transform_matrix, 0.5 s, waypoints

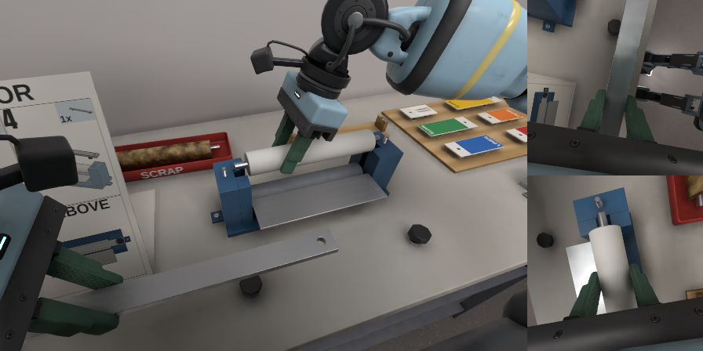R 501 -144 121, 0 35 -94, 100 1 0, 39. L 329 98 142, 0 -34 -94, -100 0 0, 27. Base. Head -16 45. Camera 207 -23 390, 68 -20 -70, -28 -96 0
right matrix: -0.007 1.000 0.000 0.501 0.936 0.006 0.353 -0.144 0.353 0.003 -0.936 0.121; gripper: 0.039
left matrix: 0.003 -1.000 0.003 0.329 -0.940 -0.004 -0.340 0.098 0.340 -0.002 -0.940 0.142; gripper: 0.027
base: 0.000 0.000 0.000
head: -0.288 0.781

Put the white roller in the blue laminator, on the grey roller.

right matrix: -0.005 1.000 -0.004 0.500 0.941 0.006 0.338 -0.144 0.338 -0.002 -0.941 0.110; gripper: 0.000
left matrix: 0.003 -1.000 0.003 0.328 -0.939 -0.004 -0.345 0.098 0.345 -0.002 -0.939 0.142; gripper: 0.000
head: -0.287 0.780
